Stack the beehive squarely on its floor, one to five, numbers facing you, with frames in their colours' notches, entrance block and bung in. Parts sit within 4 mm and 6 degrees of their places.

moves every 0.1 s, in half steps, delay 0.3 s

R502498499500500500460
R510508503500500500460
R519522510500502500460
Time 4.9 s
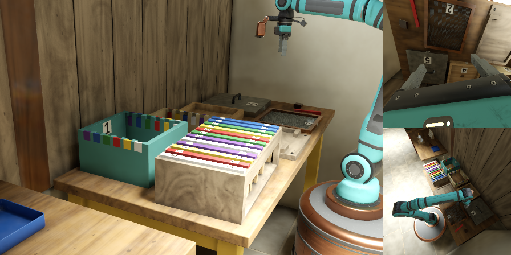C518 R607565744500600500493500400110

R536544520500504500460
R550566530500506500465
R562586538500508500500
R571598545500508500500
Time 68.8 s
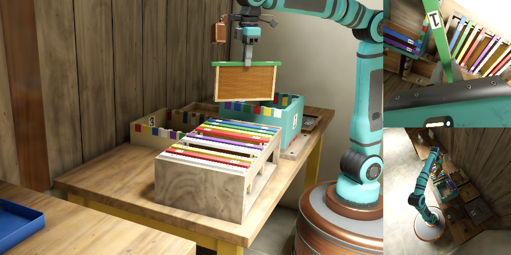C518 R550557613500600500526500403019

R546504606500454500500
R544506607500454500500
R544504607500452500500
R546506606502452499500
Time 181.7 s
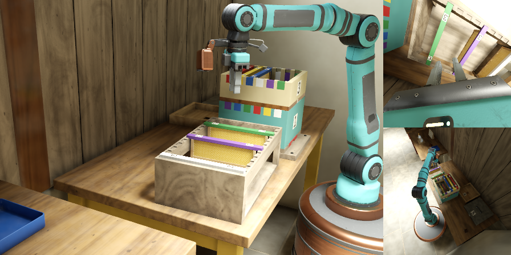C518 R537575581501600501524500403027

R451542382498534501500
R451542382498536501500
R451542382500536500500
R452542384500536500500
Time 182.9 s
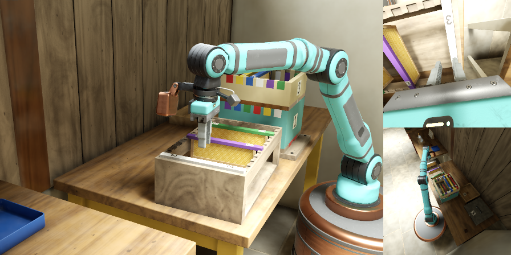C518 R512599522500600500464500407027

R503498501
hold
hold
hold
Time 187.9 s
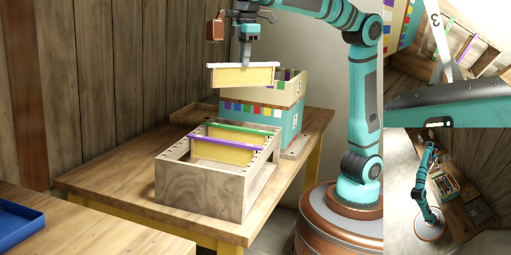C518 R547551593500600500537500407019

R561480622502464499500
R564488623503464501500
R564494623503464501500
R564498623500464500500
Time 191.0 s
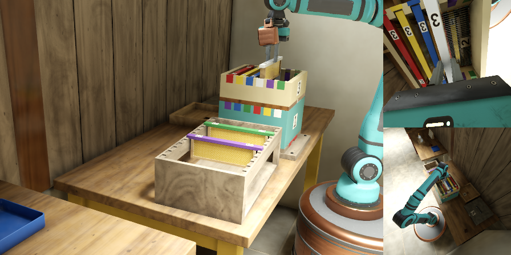C518 R580563662501600500590499456019

hold
hold
hold
hold
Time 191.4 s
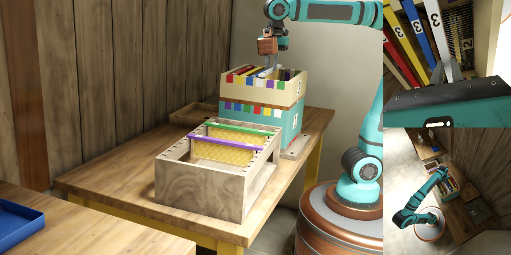C518 R580570662500600500590500456019

hold
R503502501
R503506501
R502510499
R502512499
R502512499
R503512501
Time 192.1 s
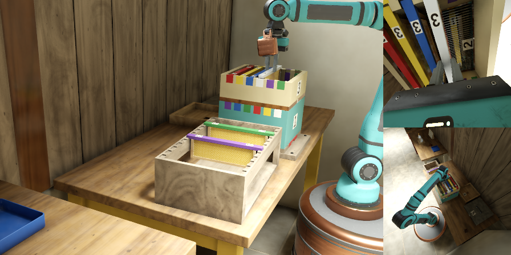C518 R580571662500600500590500456019

R503512501
R502510499
hold
hold
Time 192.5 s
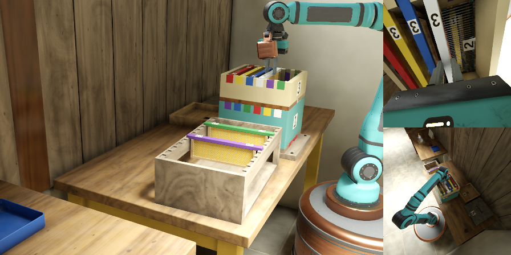C518 R580574662500600500590500456019

R502498499
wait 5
R503498501500500500510
R503498501500500500508
hold
hold
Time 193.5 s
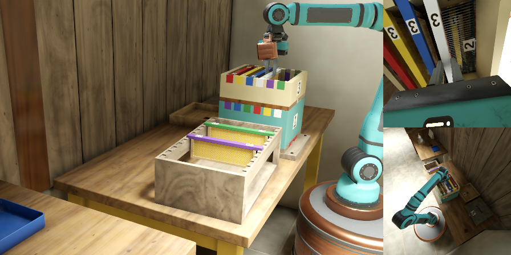C518 R580575662500600500590500456019

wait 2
R502480499
R500462496
R495436487501504502500
R488424475500512500500
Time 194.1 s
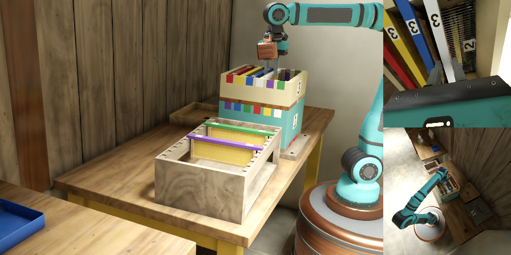C518 R580575662500600500590500456027

R476430451500522500500
R466448430500530500500
R457474412500538500500
R451494403500542500500
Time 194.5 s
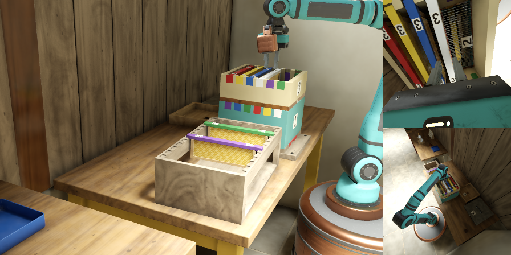C518 R579564659500600500588500452027

R449506398500544500500
R448512396498544501500
R449518398498544501500
R449524398498544501500
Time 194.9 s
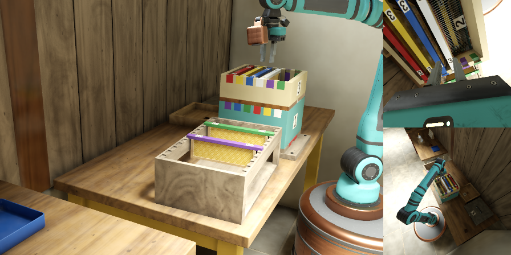C518 R572560647500600500577500436027

R449534398498544501500
R449542398498544501500
R449550398498544501500
R449554398500544500500
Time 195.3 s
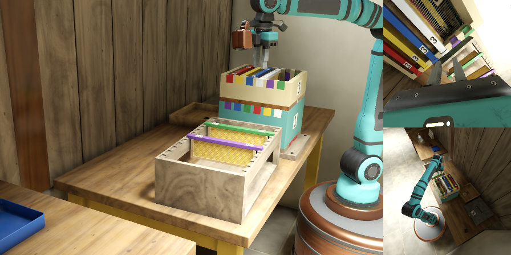C518 R562564626500600500554500416027

R449554398500544500500
R449554398500544500500
R450556400499546503500
R450556400499546503500
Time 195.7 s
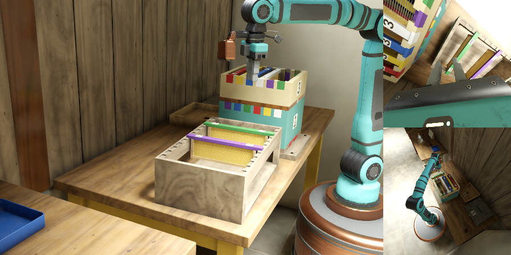C518 R553573608501600500530500404027

R450556400498544501500
R449556398498544501500
R448556400498544501500
R450556401500544500500
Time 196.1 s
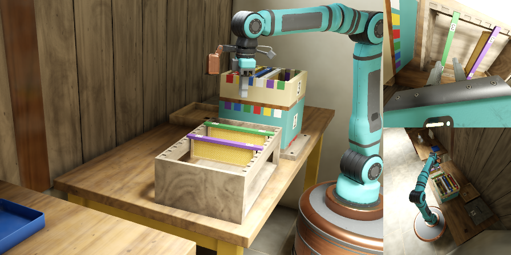C518 R544583590500600500502500400027

R454556411500540500500
R460554421500534500500
R471544443498526501500
R482530460498518501500
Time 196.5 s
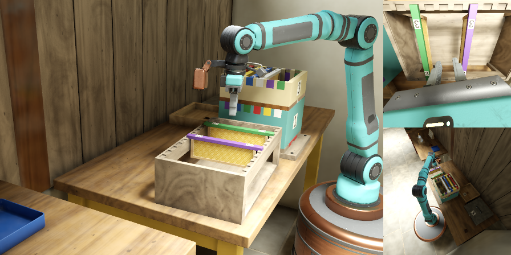C518 R535593572500600500476500403027

R492514480
hold
hold
hold
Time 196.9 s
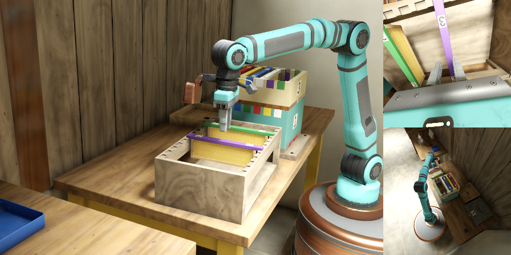C518 R530601562500600500462500408027

hold
hold
hold
R501498504
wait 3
R503506503
R501520504
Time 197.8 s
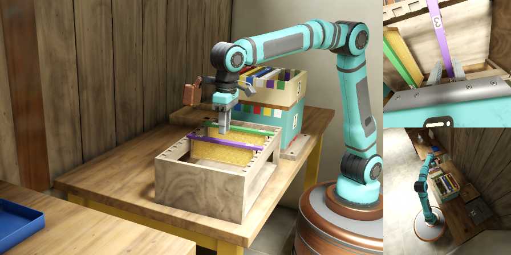C518 R529602561500600500461500408027

R501534504
R501542504
R503536501
R503528501
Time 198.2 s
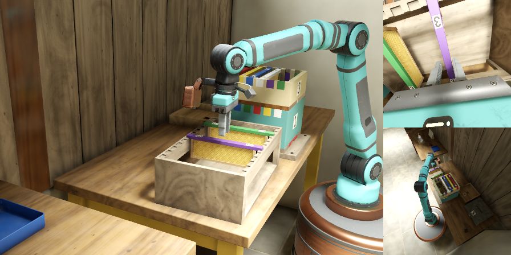C518 R529605561500600500461500408027

R503514501
hold
hold
hold
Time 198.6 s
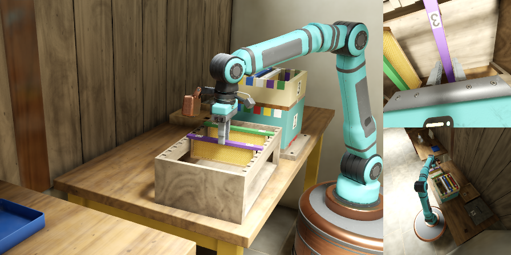C518 R529611561500600500461500408027

R501496502500500500473
hold
hold
R503498501
hold
